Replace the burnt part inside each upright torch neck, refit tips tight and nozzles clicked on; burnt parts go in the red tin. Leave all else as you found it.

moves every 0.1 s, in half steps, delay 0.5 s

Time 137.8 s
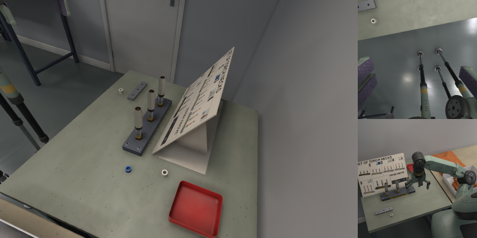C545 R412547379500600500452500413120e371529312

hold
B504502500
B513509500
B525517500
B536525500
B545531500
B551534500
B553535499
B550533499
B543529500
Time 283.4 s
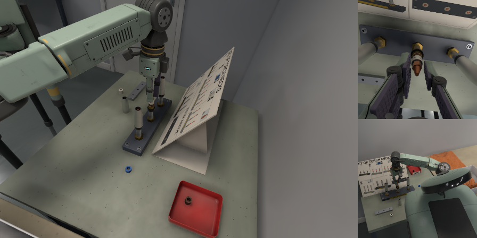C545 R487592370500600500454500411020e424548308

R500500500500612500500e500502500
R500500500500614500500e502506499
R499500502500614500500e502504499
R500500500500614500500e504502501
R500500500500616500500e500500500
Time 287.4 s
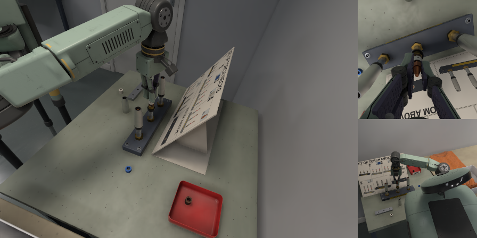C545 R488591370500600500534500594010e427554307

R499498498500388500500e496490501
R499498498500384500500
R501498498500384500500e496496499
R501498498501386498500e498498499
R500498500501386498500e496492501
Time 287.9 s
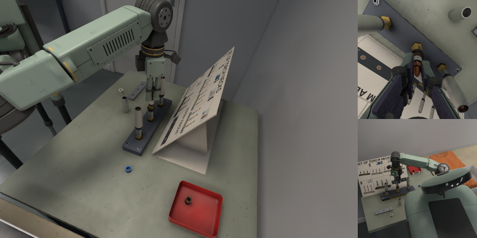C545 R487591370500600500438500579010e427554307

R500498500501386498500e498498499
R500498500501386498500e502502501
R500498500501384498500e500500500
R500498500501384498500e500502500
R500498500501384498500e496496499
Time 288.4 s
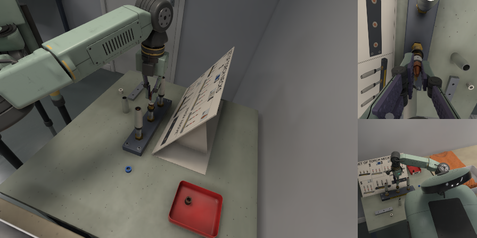C545 R487591370500600500401500487010e427554307

R500498500501386498500
R500498500501386498500e498496499
R500498500500384500500e500500500
R498498499500392500500
R498498501500430500500
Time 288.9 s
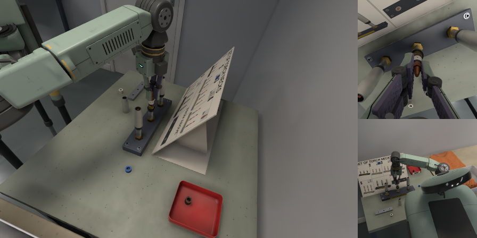C545 R487591370500600500458500409010e427554307

hold
hold
hold
R498500499500500500510
hold
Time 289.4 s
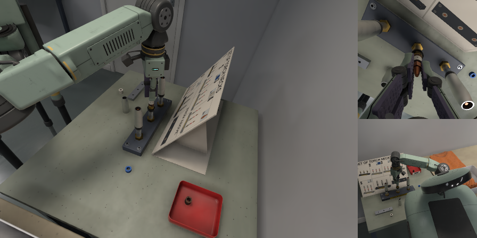C545 R488591369500600500543500410010e428556307

hold
hold
hold
hold
R499498502500524500500
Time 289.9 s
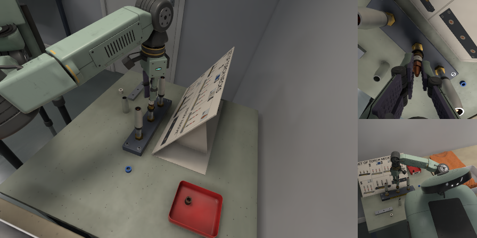C545 R487591370500600500547500412015e428556307

R499498502500566500500
R500500500500600500500
R501500498500614500500
R501500498500612500500e478456504
R500500500502612501500
R500500500500612500500e489478503
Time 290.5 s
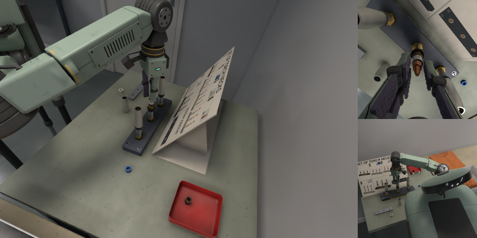C545 R487591370500600500537500407021e427555307

R500500500500614500500e493490502
R500500500500614500500e500502500
R500500500500614500500e498500499
R500500500500614500500e503508497
R500500500500614500500e498498499
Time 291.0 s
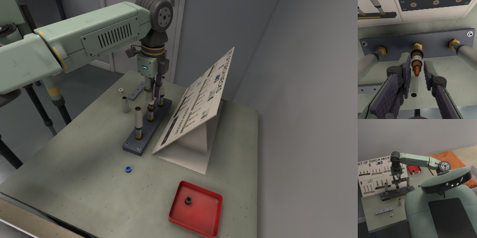C545 R487591370500600500443500418021e423545308

R500500500500614500500e501504498
R500500500500612500500e498496501
R500500500500612500500e502504499
R500498500500612500500e498494501
R500500500500614500500e501504498
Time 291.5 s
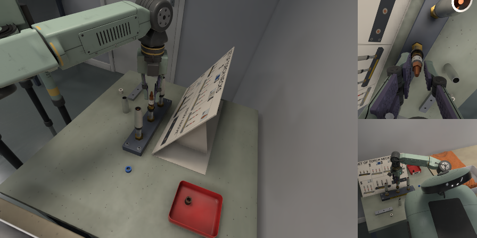C545 R487591370500600500400500506021e423545308

R500500500500614500500e498496501
R500500500500612500500e502504499
R500500500500612500500e498494501
R500500500500612500500e500502500
R500500500500612500500e502504501
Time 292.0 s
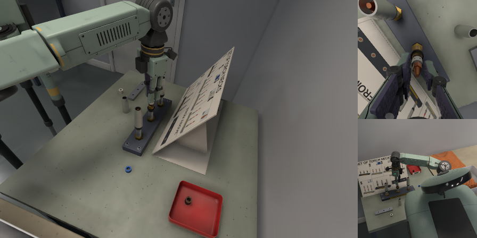C545 R487591370500600500460500592021e423545308

R500500500500612500500e504506499
R500500500500614500500e502500501
R500500500500614500500e500500500
R500500500500614500500e495488503
R500500500500588500500e498492501
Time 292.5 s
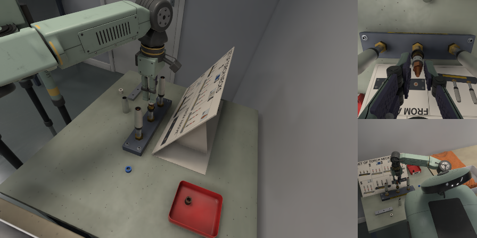C545 R487591370500600500547500588021e423545308

R500500500500548500500
hold
hold
R500500500500498500479
hold
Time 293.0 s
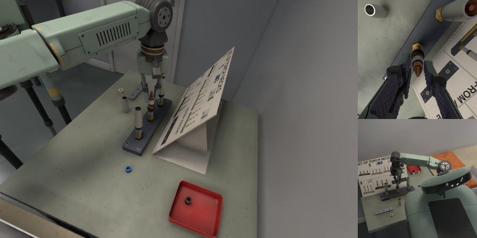C545 R487591370500600500600500508021e422544309

hold
hold
hold
hold
hold
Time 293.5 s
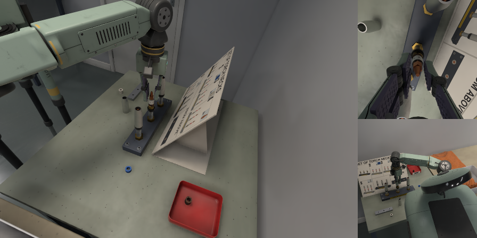C545 R487591370500600500600500497018e422544308

hold
R498500499499476502500
R498498499499434502500
R498498499500400500500
R498498499500388500500
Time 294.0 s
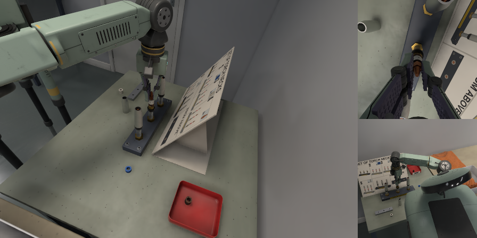C545 R488591370500600500600500497011e423544308

R498498499500384500500e522546496
R498498499500388500500e511522499
R498498499500388500500e502508499
R498500499500386500500e500500500
R498500499500384500500e500500500
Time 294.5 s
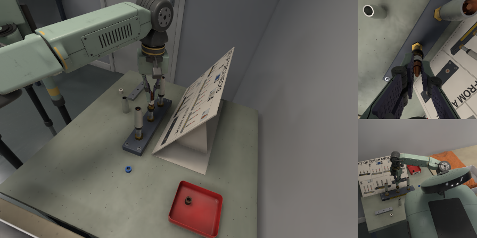C545 R488591370500600500589500545010e425550307

R499498498500388500500e498498499
R499498498500388500500e496496499
R499498498500388500500
R499498498500388500500e498496499
R499498498500386500500
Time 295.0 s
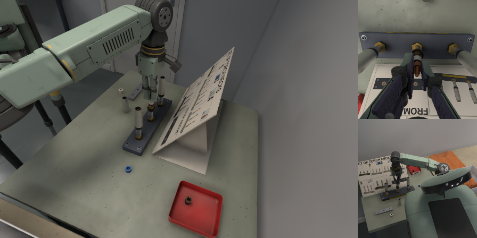C545 R488591370500600500510500600010e427554307

R499500498500388500500e496496499
R501498498500386500500e498500499
R500498500501386498500e494490500
R500498500501386498500e498498499
R500498500501388498500e500500500
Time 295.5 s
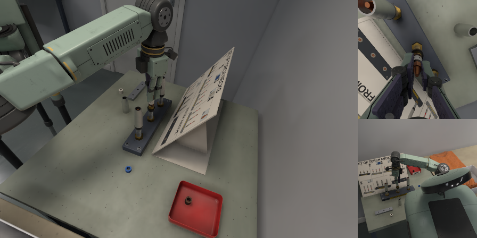C545 R487591370500600500421500562010e427554307

R500498500500386500500e502502501
R500500500501388498500e502508499
R500498500501386498500e498498499
R500498500500384500500e500500500
R500498500500386500500e498492501
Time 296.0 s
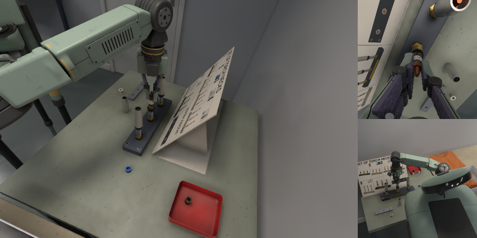C545 R487591370500600500406500466010e427554307

R500498500500386500500
R498498499500388500500e509520498
R498500499500410500500
R498500501500452500500
hold
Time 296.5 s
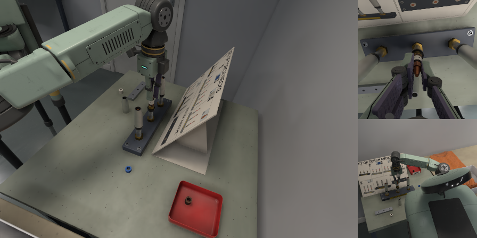C545 R488591369500600500489500401010e427554307

hold
R498500499500502500510
hold
R498500499
hold
